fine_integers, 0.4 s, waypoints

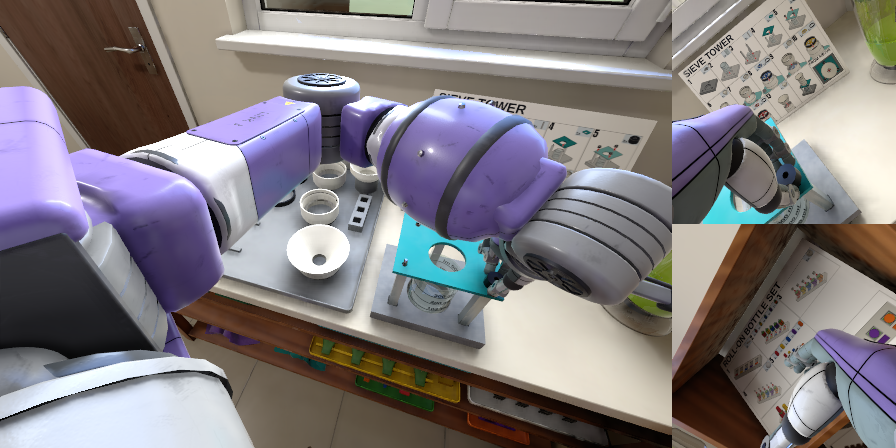R 264 -315 94, 98 21 0, 21 -98 0, 96, tips 15 -12 123, 21 106 124, 4 106 125, -13 107 122. L 458 70 168, 0 -1 -100, -91 -42 0, 19, tips 14 -30 124, 24 -64 125, 6 -63 125, -10 -43 56. Base. Head 50 46. Camera 149 61 498, 45 53 -72, 76 -65 0
26372,-31470,9401,-21121,-2233,-21095,9600,1495,-1208,12305,2111,10571,12422,396,10637,12530,-1254,10674,12161,45815,6953,16766,26428,-16899,66,1895,1411,-2954,12415,2386,-6374,12522,630,-6325,12505,-1005,-4271,5567,0,0,0,8688,8089

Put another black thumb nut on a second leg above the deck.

26379,-31471,9388,-21123,-2229,-21092,9600,1492,-1200,12307,2112,10562,12425,393,10631,12533,-1256,10665,12164,45740,6948,16562,20452,-23783,44,407,1417,-3973,12107,2326,-5918,12419,605,-5803,12313,-1004,-4274,5560,1,0,0,8685,8089
